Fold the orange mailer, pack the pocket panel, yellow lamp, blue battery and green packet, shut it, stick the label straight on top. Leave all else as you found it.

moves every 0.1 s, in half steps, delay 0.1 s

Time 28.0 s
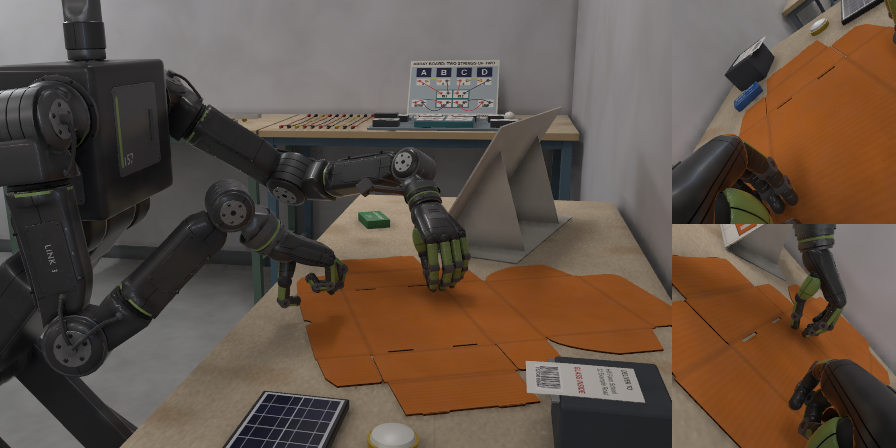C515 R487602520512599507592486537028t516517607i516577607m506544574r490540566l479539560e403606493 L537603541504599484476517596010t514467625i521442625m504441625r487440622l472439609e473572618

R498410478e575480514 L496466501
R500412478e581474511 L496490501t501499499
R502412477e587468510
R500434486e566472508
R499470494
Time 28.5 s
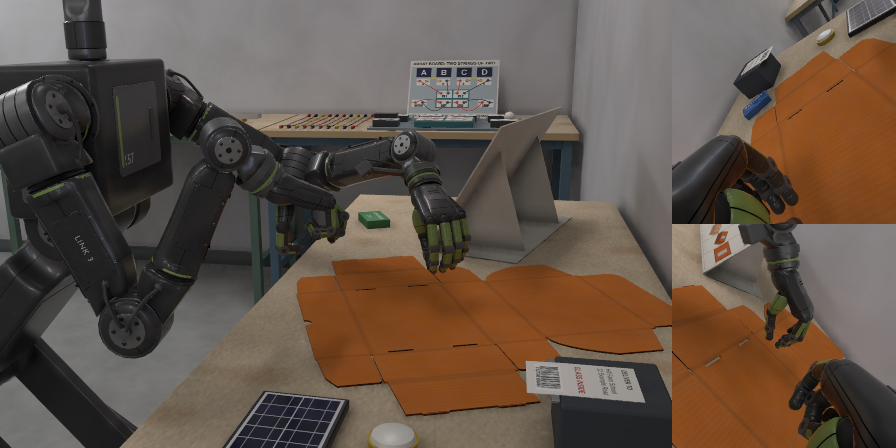C515 R488579514513599507592486537028t516517607i516577607m506544574r490540566l479539560e423600495 L537596541505598483476517596009t515466624i521442625m504441625r487440622l472439609e475569619

hold
hold
hold
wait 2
R494498501 L498496500
hold
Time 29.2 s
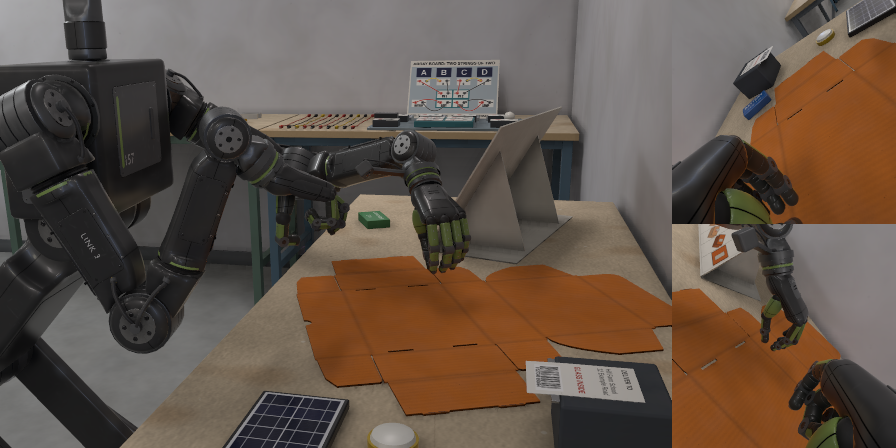C515 R488577514512599506592486538028t516517607i516577607m506544574r490540566l479539560e427598496 L537596541505598483476517596009t515466624i521442625m504441625r487440622l472439609e475569619

hold
hold
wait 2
R499498504500496498500
R500498510499490496500
R500498514499484496500
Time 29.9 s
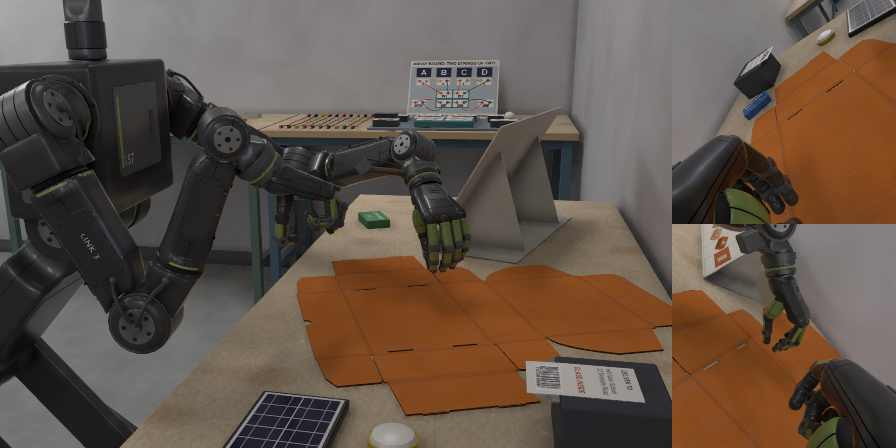C515 R488577514513599507591485540028t516517607i516577607m506544574r490540566l479539560e426598496 L537596541505598483476517596009t515466624i521442625m504441625r487440622l472439609e475569619

R501498520499480494500
R502498524499478492500e498500490
R501498530499472492500e498500486
R501496534500468490500e500500488
R500496538502464488500e498500490
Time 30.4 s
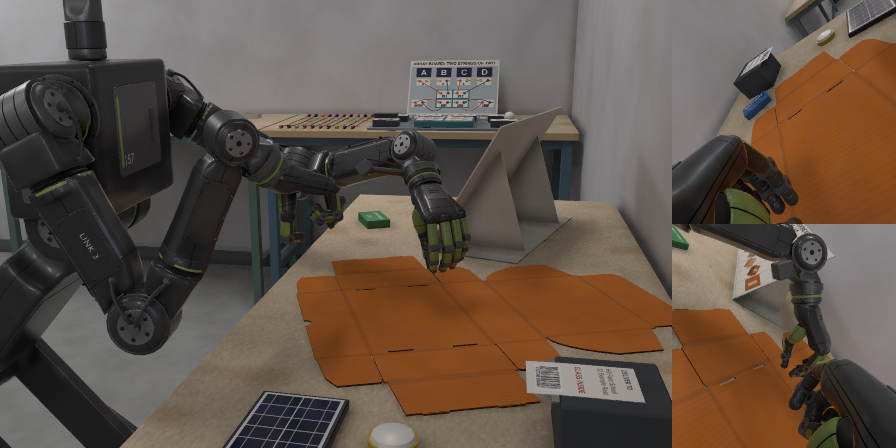C515 R489577521517598509579481559028t516517607i516577607m506544574r490540566l479539560e426598494 L537596541505598483476517596009t515466624i521442625m504441625r487440622l472439609e475569619

R495496543504460487500e496500488
R492496548506458485500e496500488
R490494548508456485500e496502487
R486492551512456484500e497500484
R482488554515454481500e495500485
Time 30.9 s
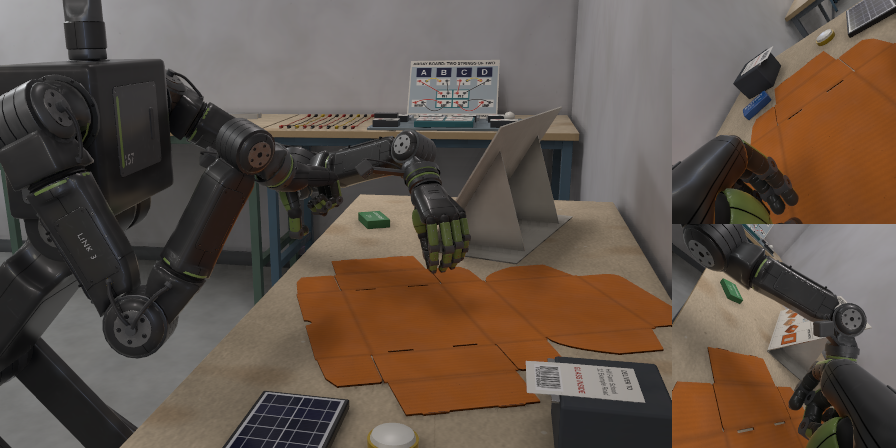C515 R488576534525594522547468582028t516517607i516577607m506544574r490540566l479539560e426598491 L537596541505598483476517596009t515466624i521442625m504441625r487440622l472439609e475569619

R478486554519454481500e493500485
R476482553523454482500e495500483
R473478549528456483500e495500483
R471472543532460483500e495500481
R472466539538464484500e493498479
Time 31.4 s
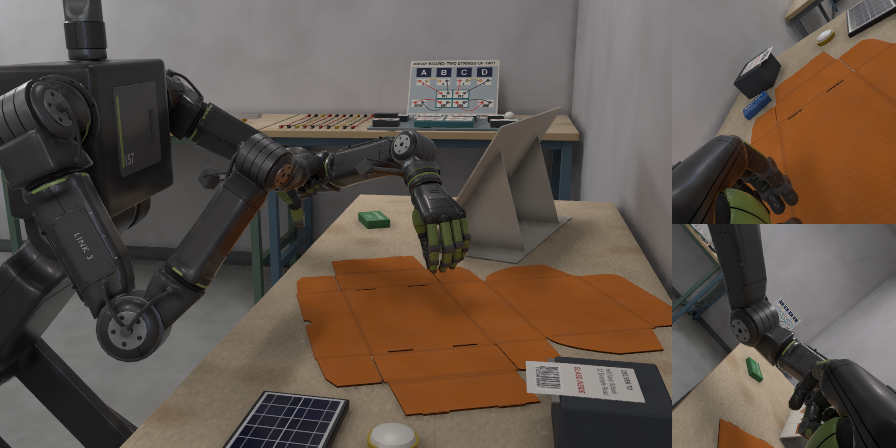C515 R482571550525582552503446584028t516517607i516577607m506544574r490540566l479539560e425598486 L537596541505598483476517596009t515466624i521442625m504441625r487440622l472439609e475569619

R473464533542468487500e493498479
R478460524545474491500e493498481
R486456516547480492500e495498481
R495452507550486496500e495496481
R506454497551494502500e495496479
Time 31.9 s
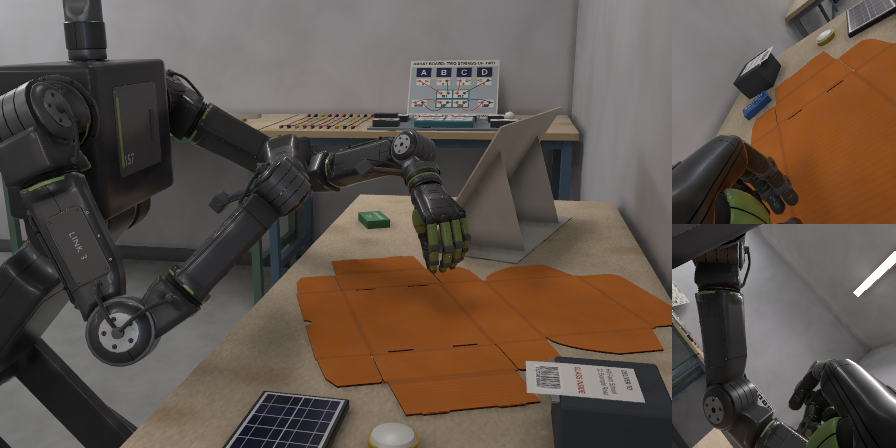C515 R476559558515551585478418553028t516517607i516577607m506544574r490540566l479539560e423597481 L537596541505598483476517596009t515466624i521442625m504441625r487440622l472439609e475569619

R518458489550500506500e493496479
R533462480548508510500e495494479
R547468476545516513500e495494479
R557478475539524516500e494494477
R567492475532530521500e496492474
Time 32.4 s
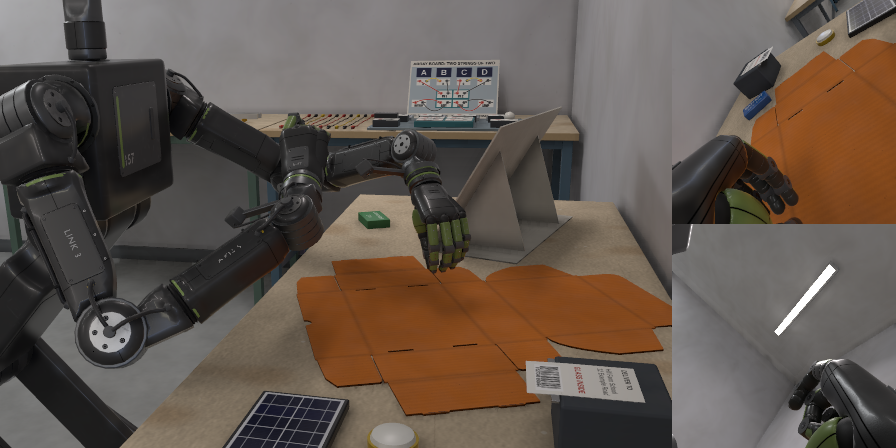C515 R486548554520511597488402513028t516517607i516577607m506544574r490540566l479539560e421596474 L537596541505598483476517596009t515466624i521442625m504441625r487440622l472439609e475569619

R575510476525536526500e498490474
R581526477515540530500e500486474
R578530481504538536500e505482471
R563518490494532537500e513478469
R544504497490526536500e519474469
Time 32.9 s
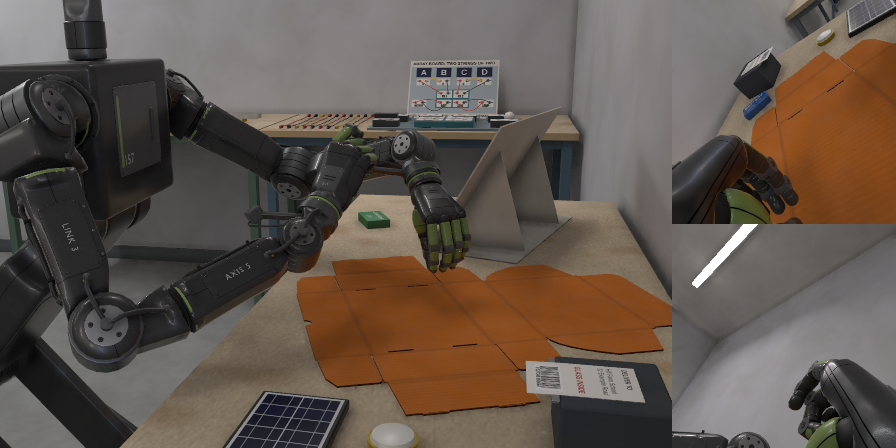C515 R508553548549508587518402499028t516517607i516577607m506544574r490540566l479539560e421592466 L537596541505598483476517596009t515466624i521442625m504441625r487440622l472439609e475569619

R529496501487520532500
R517500503483516533500
R508506501481516533500
R500516498479514532500e516468473
R493524497477512532500e515470477
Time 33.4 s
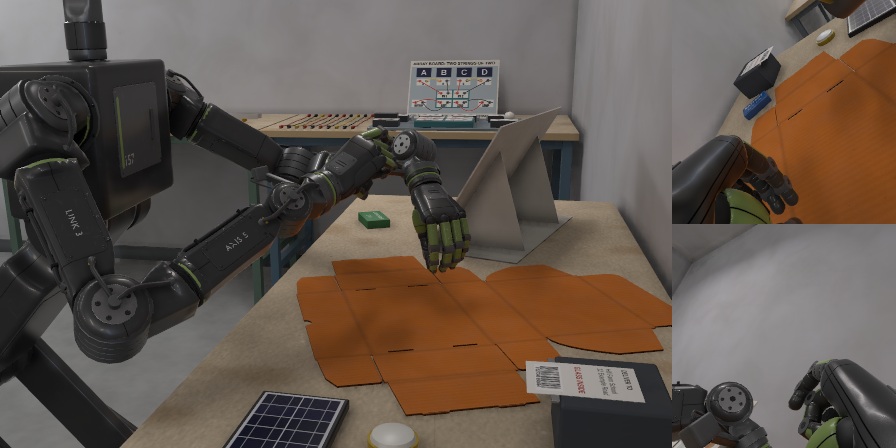C515 R515556547556537574548413507028t516517607i516577607m506544574r490540566l479539560e427584458 L537596541505598483476517596009t515466624i521442625m504441625r487440622l472439609e475569619

R487530494475512532500
R480534491475512530500
R474536488473510531500
R469538483473508531500
R466538479472508527500
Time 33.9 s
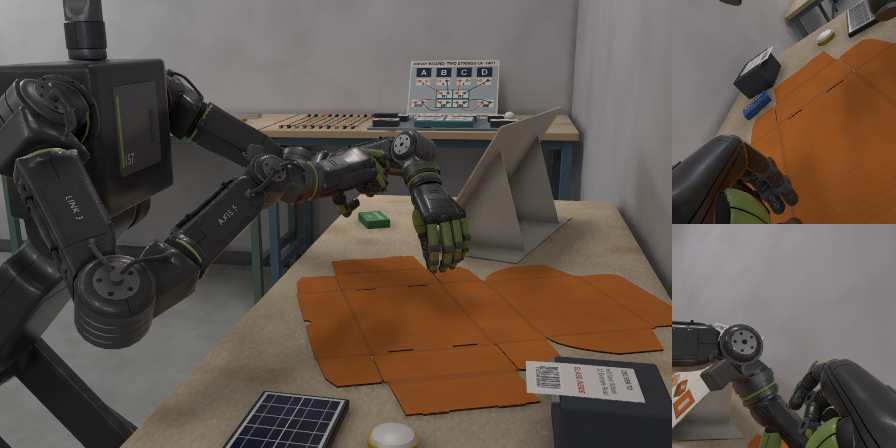C515 R510567544547569555573434520028t516517607i516577607m506544574r490540566l479539560e430576452 L537596541505598483476517596009t515466624i521442625m504441625r487440622l472439609e475569619

R464538476472506525500
R461536474472506525500
R461532472472506525500
R461528472473504523500
R461526472475504518500
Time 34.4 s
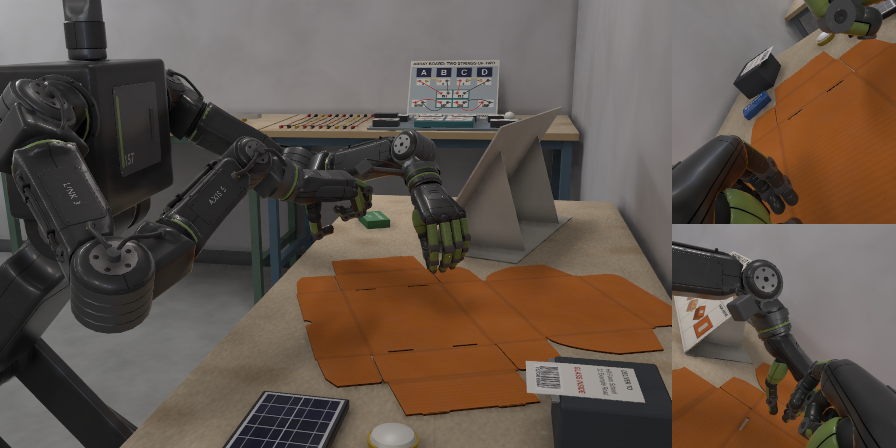C515 R500578536531589532587460528028t516517607i516577607m506544574r490540566l479539560e432568447 L537596541505598483476517596009t515466624i521442625m504441625r487440622l472439609e475569619

R463522472476504516500
R467518473480504515500
R470516475482504513500
R472514478484502513500 L498498502
R477508481485502510500
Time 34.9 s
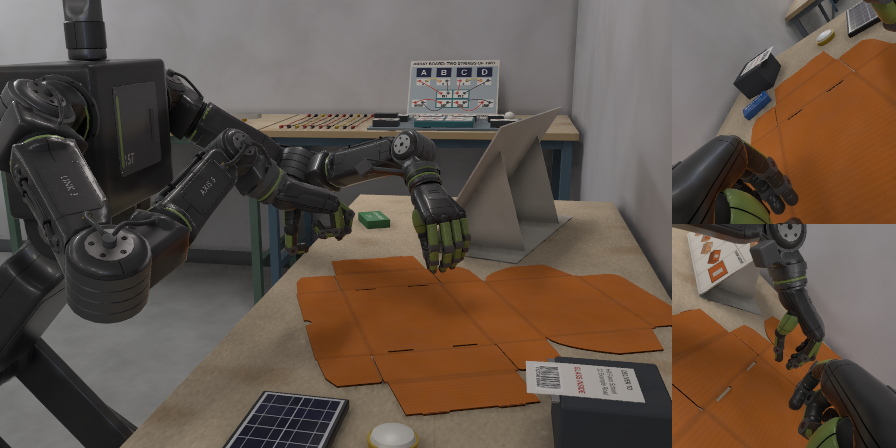C515 R490584527519597513592478531028t516517607i516577607m506544574r490540566l479539560e432564444 L537596541505598483476517596009t515466624i521442625m504441625r487440622l472439609e475569619

R481506485489502508500
R486504490491500506500
R491502493494500503500
hold
hold
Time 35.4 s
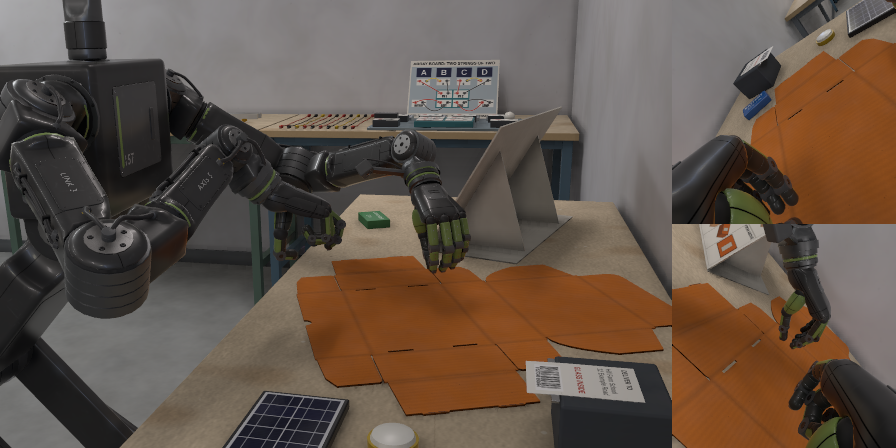C515 R487586523513599505594486532028t516517607i516577607m506544574r490540566l479539560e432562443 L537596542505598483476517596009t515466624i521442625m504441625r487440622l472439609e475569619

hold
hold
hold
R496496503
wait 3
R496540501 L493524495
R492580499498500500500 L491550491
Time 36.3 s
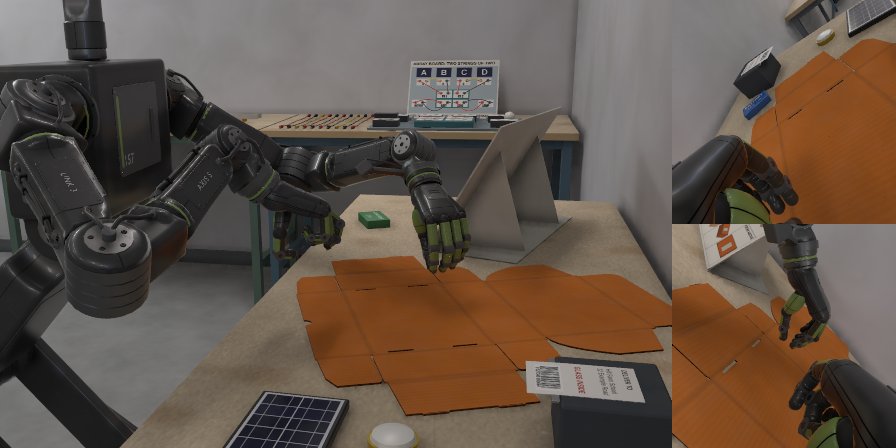C515 R487586524514599505594485532028t516517607i516577607m506544574r490540566l479539560e432562443 L537596541505598483476517595009t515466624i521442625m504441625r487440622l472439609e475569619

R488598498 L491548493
R490592500 L496530499
R492566501 L498522500
R496540501e488508498 L498522500
R500528500
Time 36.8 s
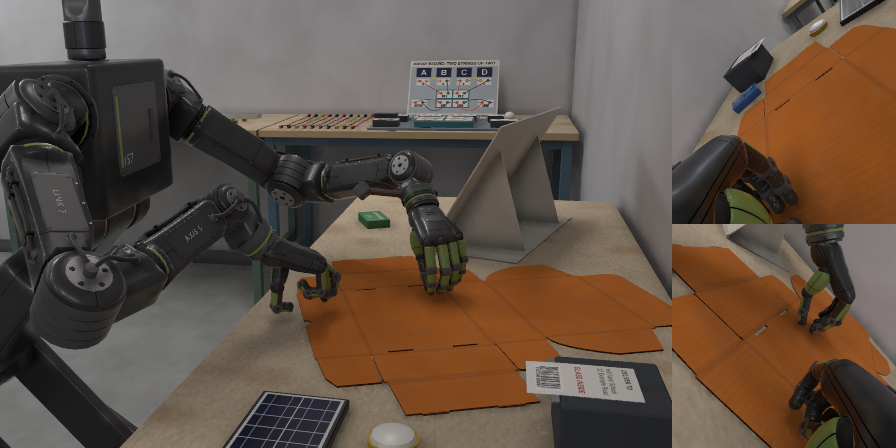C515 R484609523513599504594486532028t516517607i516577607m506544574r490540566l479539560e423572443 L536605540505598483476518595009t515465624i521442625m504441625r487440622l472439609e472573618

R502524498 L498522500
R502522498 Lt500502501
Lt500502502
Lt500503502
Rt502499501 L500522498
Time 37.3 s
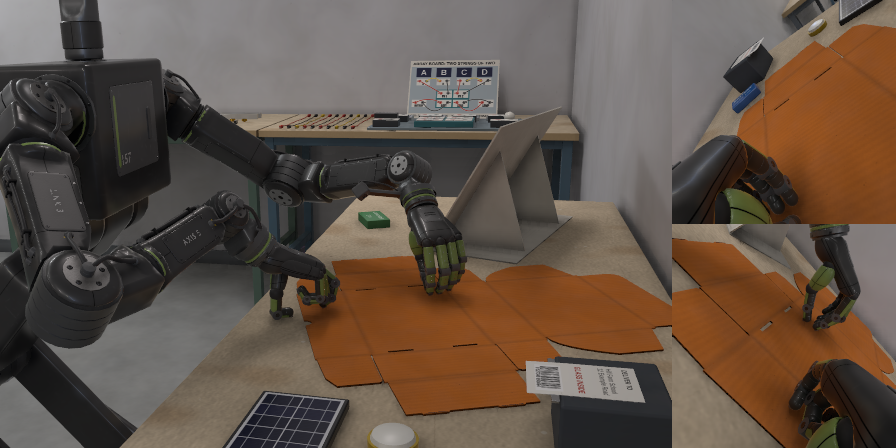C515 R484611524513599504594486532027t515518606i516577607m506544574r490540566l479539560e423572443 L536605541505598483476518595007t515463624i521442625m504441625r487440622l472439609e472573617

R506518497 Lt500504502
R510512498t502498501 L498524498
R518508499 L496524499t501504501
R523506502 L496526499t502505501
R525506502 L493526497
R523508502 L491526497
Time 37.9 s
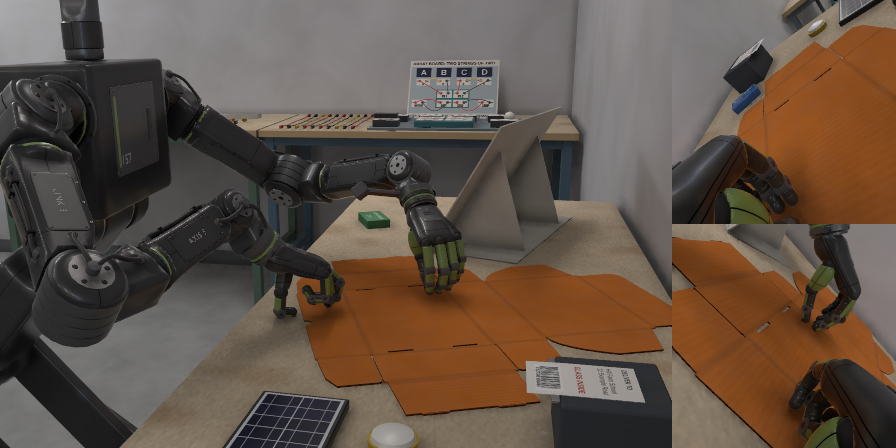C515 R486610524513599504594487532029t517517607i516577607m506544574r490540566l479539560e424572444 L535605540506598483476518595008t514464624i521442625m504441625r487440622l472439609e472573618

R520508501 L489526498t503505501
R516508499 Lt505505501
Rt499503499 Lt507506502
Rt498504499 Lt509506502
hold
Rt498505498 Lt510506502
R512504500t498506498 Lt511506502
R514500500t497506498 Lt512506502
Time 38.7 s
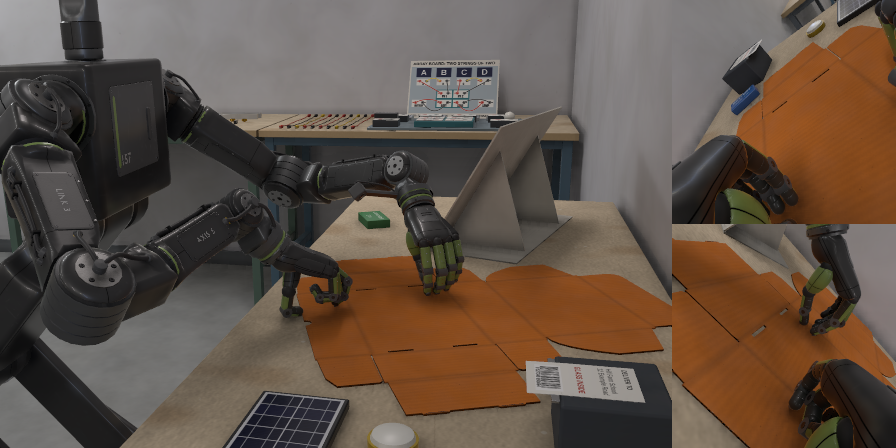C515 R489610524512599504594487532031t518514607i516577607m506544574r490540566l479539560e426572445 L534605540507598483476518595008t510465624i521442625m504441625r487440622l472439609e472574618

R516498499t497506498 Lt513506502
R514496502t497507497 Lt514506502
R511492502
R512488502t497506497 Lt511507502
R512480502503500493500 Lt511508502
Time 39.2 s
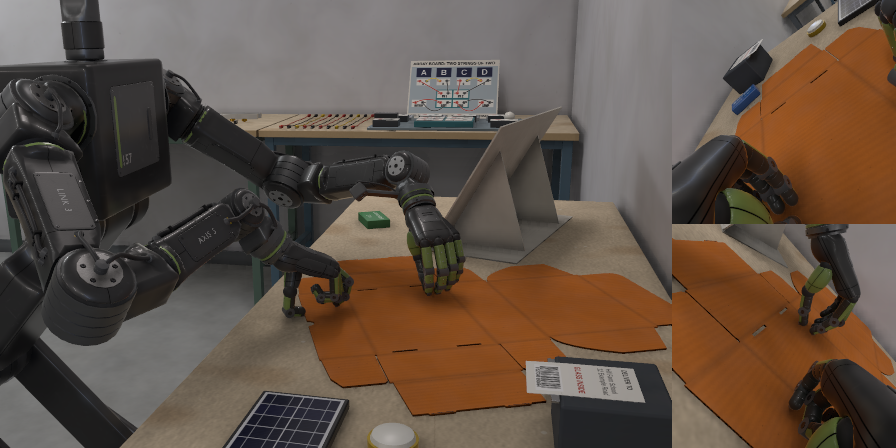C515 R489610524512599504594487532029t517516608i516577607m506544574r490540566l479539560e426572445 L535605540506598483476518595007t515464624i521442625m504441625r487440622l472439609e472574618

R512474502504500487500t497507496
R512472502507500479500
R514470502510500472500 Lt511509502
R518466501511500468500t498507495
R522464500511500466500 Lt511509503
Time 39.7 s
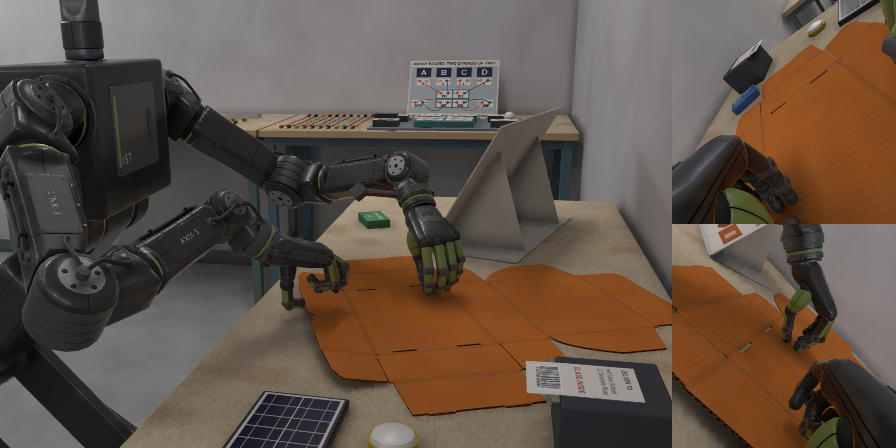C515 R489604524527596510591471531029t516516608i516577607m506544574r490540566l479539560e422572443 L535605540506598483476518595008t515464624i521442625m504441625r487440622l472439609e472574618

R523476502506500477500 Lt511509503
R521490503t498507495 Lt510510502
Lt510510502
Rt498504497
Lt509511502
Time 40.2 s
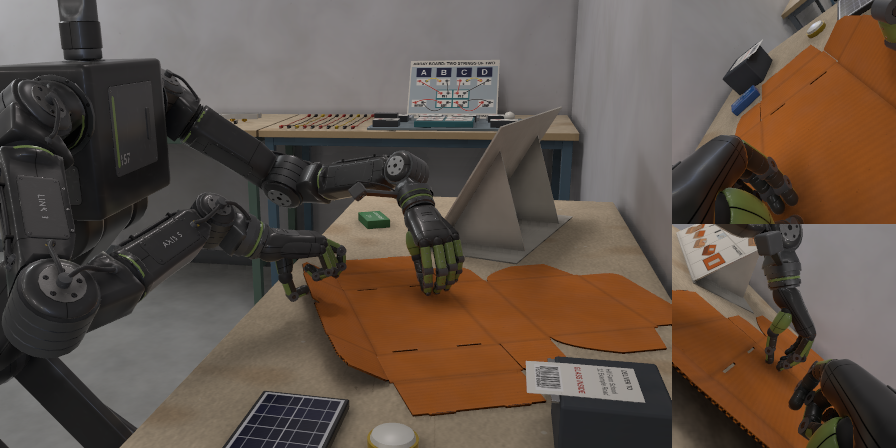C515 R490600524539591513586459530024t515521605i516577607m506544574r490540566l479539560e417574442 L534605540506598483476518595008t516464624i521442625m504441625r487440622l472439609e472574618

Rt499501499
R522500500501500494500t499500499
R527486502505500483500t499499499 Lt508511502
R535474502507500479500t499500499 Lt508512502
R541472505t499500499
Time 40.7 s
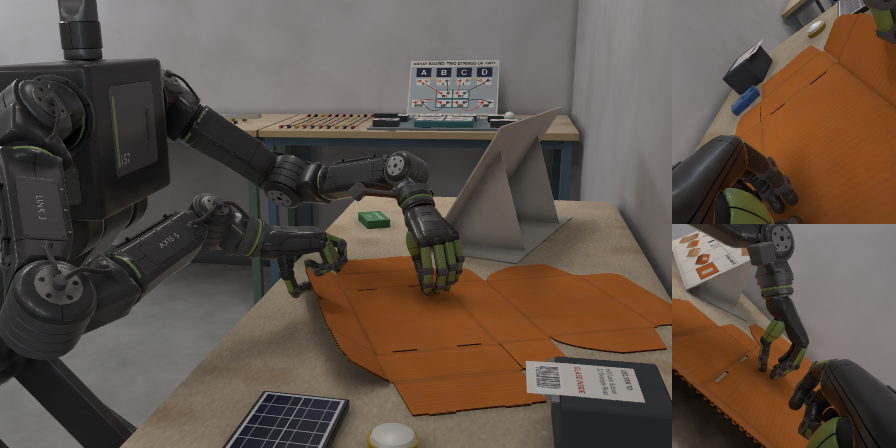C515 R492597525545588516583452529025t516520605i516577607m506544574r490540566l479539560e416574442 L534605540506598483476518595008t516464624i521442625m504441625r487440622l472439609e472574618

R550476506t499499500e536490508
R556480507499502506500t499498500 Lt507512503
R558486507496502513500t500497500
R556492507494500515500t500496501 Lt506513503
R552496508496500513500t500496501
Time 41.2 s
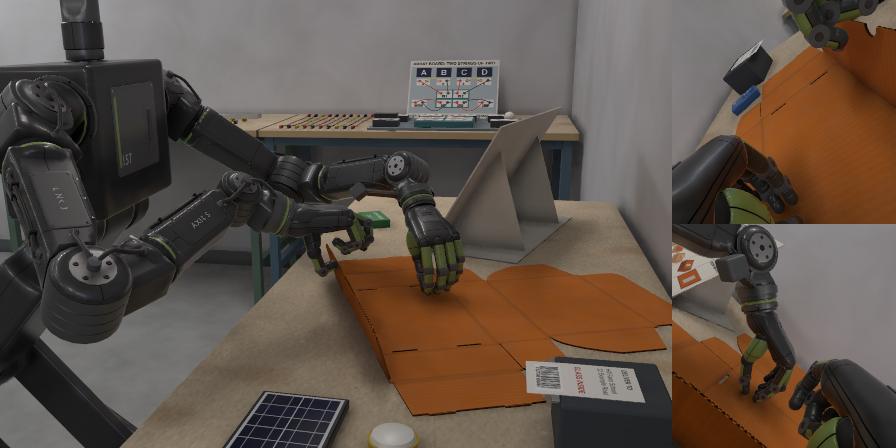C515 R503589527543589514584455529025t515520605i516577607m506544574r490540566l479539560e426571444 L535605540506598483476518595008t517464624i521442625m504441625r487440622l472439609e472574618

R550502508497500509500t500496501 Lt505513503
R550510508t500496500 Lt504513503
R548516506t500497500
R542522507t500497500 Lt503514502
R537528504
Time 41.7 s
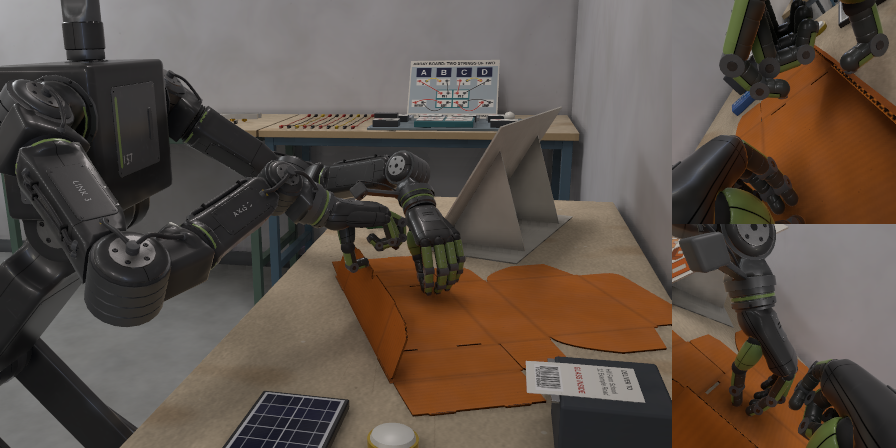C515 R516590529538592513587460530027t516518606i516577607m506544574r490540566l479539560e436568450 L535605540506598483476518595008t517465625i521442625m504441625r487440622l472439609e472574618

R533530505t501496500e508506515 Lt502514502
R527532504e506506513
R521524505t501498500 Lt501513503
R511516502
Lt501513503
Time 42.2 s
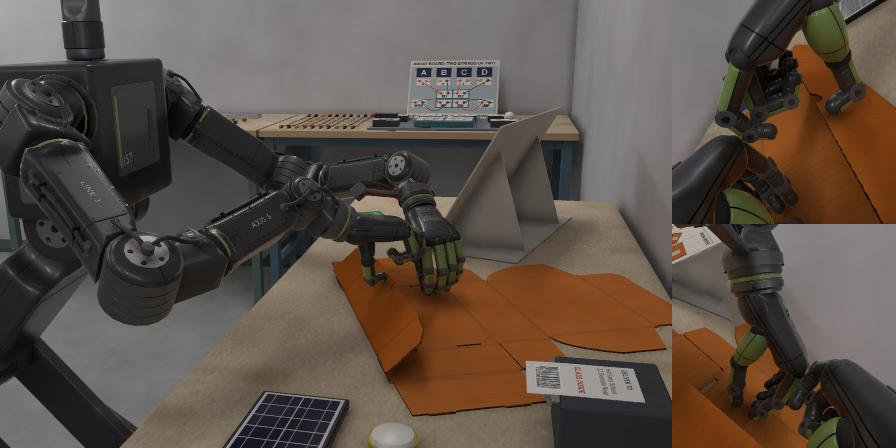C515 R523596530538592513587460530029t516516607i516577607m506544574r490540566l479539560e439569454 L534605539506598483476518595009t516465624i521442625m504441625r487440622l472439609e472574618

hold
hold
R508516501t501499500 Lt502513502
R510522500500498500500
Lt502513502
R506518499t501499500 Li500499500
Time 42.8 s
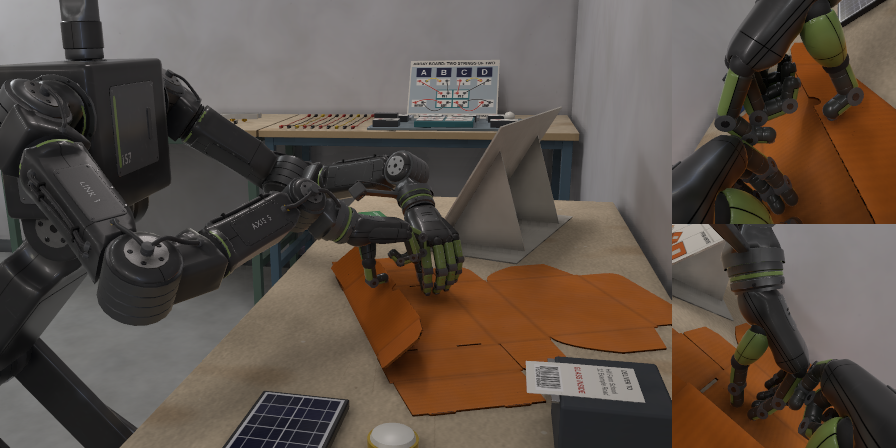C515 R523597530538592513586460531029t516517607i516577607m506544574r490540566l479539560e439569454 L534605539506598483476518595009t515465624i521442625m504441625r487440622l472439609e472574618

Ri500499500
hold
Rt500499500
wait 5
Lt503512502
hold
Lt503512503
hold
hold
hold
hold
Rt500498501
hold
hold
hold
hold
Lt502512502
hold
hold
hold
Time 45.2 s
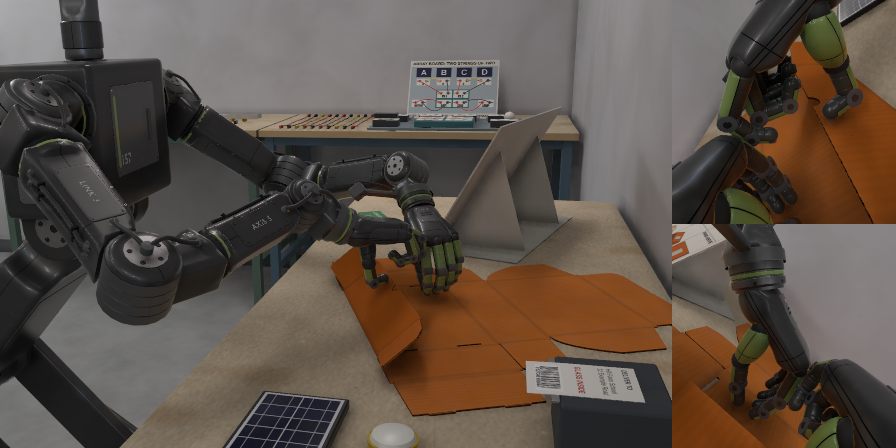C515 R523597530538592513586460531027t516517606i516576607m506544574r490540566l479539560e439569454 L534605540506598483476518595009t515465624i521441625m504441625r487440622l472439609e472574618

hold
Rt499499500
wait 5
Rt500498501
hold
Ri500501500
hold
hold
hold
hold
Li500501501
hold
hold
Rt500499500
Li500500499
hold
Lt501512503
Li500499500
hold
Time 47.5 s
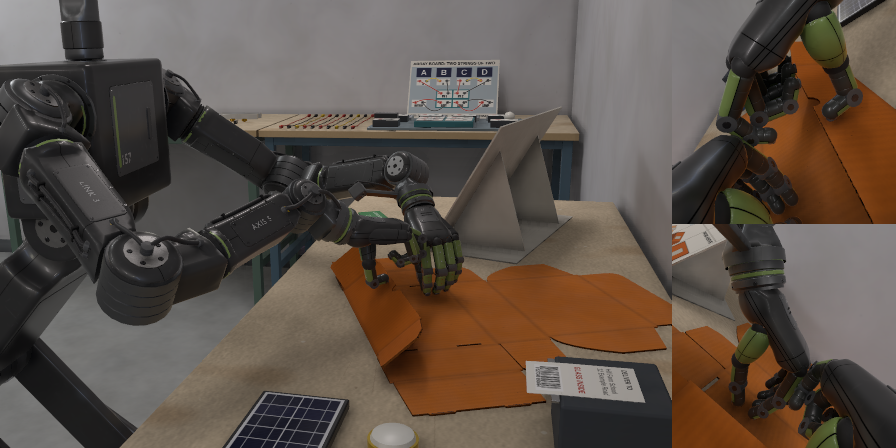C515 R523597530538592513586460531028t516517606i516577607m506544574r490540566l479539560e439569454 L534605539506598483476518595008t515465624i521442625m504441625r487440622l472439609e472574618

R504510499
R483480497499500506500 L499526504
R460444492496500515500 L499524504
R448418492495500517500
R450414494494500515500e519444479 L495518505
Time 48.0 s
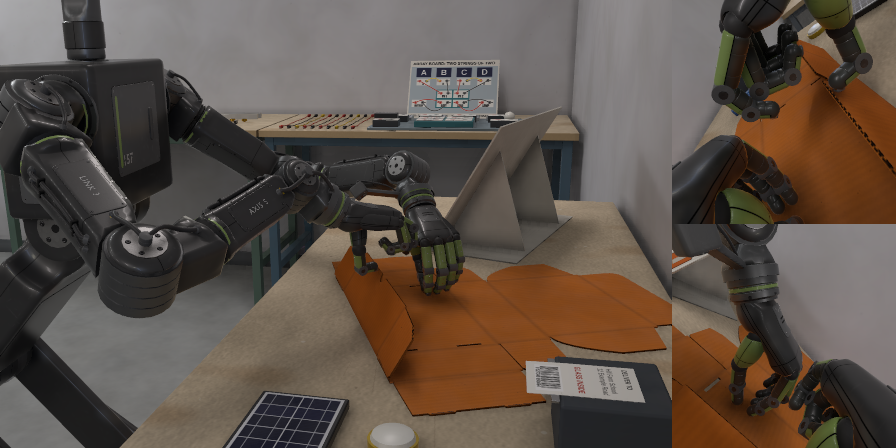C515 R517589528531594511589467531029t516516607i516577607m506544574r490540566l479539560e439566452 L535605540505598483476518595009t516465625i521441625m504441625r487440622l472439609e472574618

R469446497496500511500t500501500 L495482505
R488478500 L495440505
L498410500t499501500
R494494503 L496416501t499492498
L496450501t499491498
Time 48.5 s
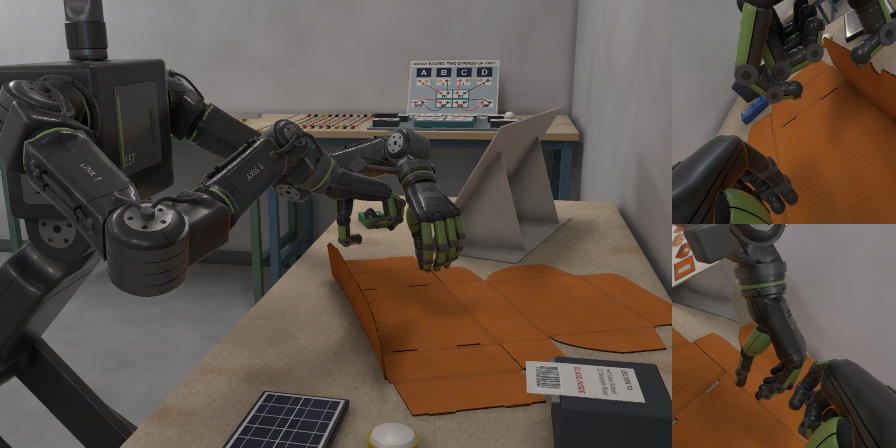C515 R512580527525596509591473532028t516517607i516577607m506544574r490540566l479539560e442558449 L534593540505599483476517596018t515474626i521441625m504441625r487440622l472439609e474570619

Lt500493498
hold
L498498502
hold
hold
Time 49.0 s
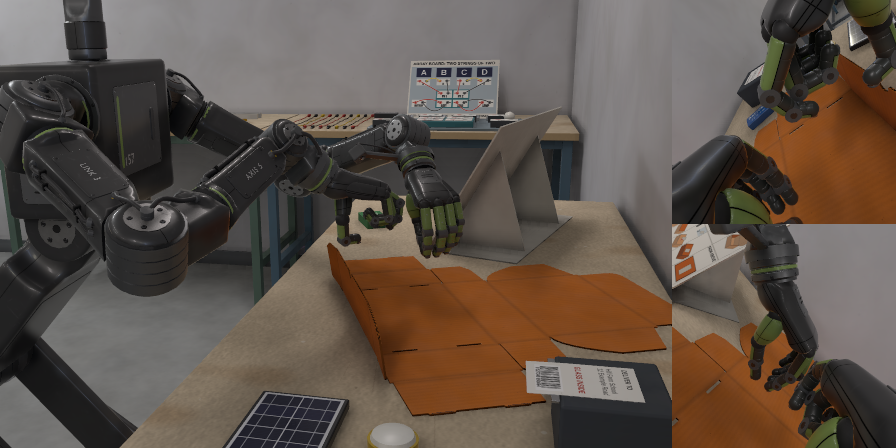C515 R512580528525596509591473532028t516517607i516577607m506544574r490540566l479539560e442558449 L534589540505598483476517596009t515465624i521441625m504441625r487440622l472439609e476568619

L498498500t500505501i500493502m500503497r500501499
Lt499519503i498478503m501513485r501510492l502504498
Lt499535502i496464501m502517467r502522472l507518486
Lt500539498i495463497m502511458r503519455l508524467
Lt501528496i496476495m501502467r501507457l504516461
Lr500498475l500503469
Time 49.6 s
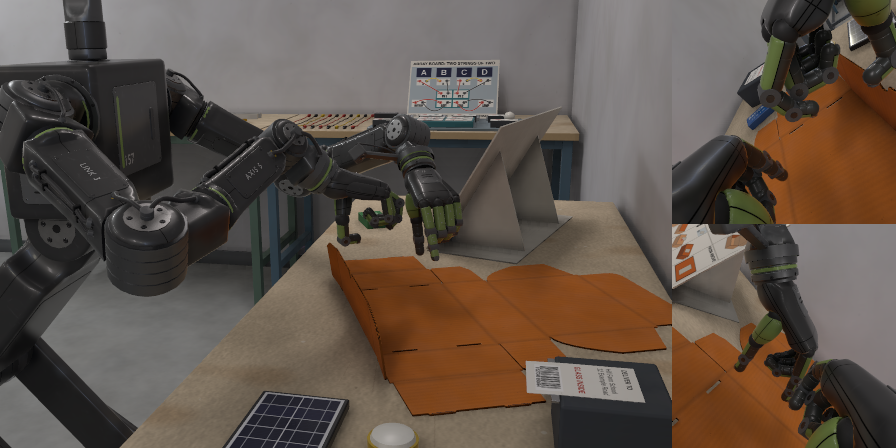C515 R512580528526596509591473532028t516517607i516577607m506544574r490540566l479539560e442558449 L534589540505598483476517596051t514498627i517405627m506459591r490462592l479458593e476568619

Lr500498493l499498484
Lr500500498l500499493
Lr500500498l500499497
R500498488498494500500 L488494502500494502500t500486501i500511500r500499498l500500498
R503496459497482505500 L471488507502480502500t500484501i500512501
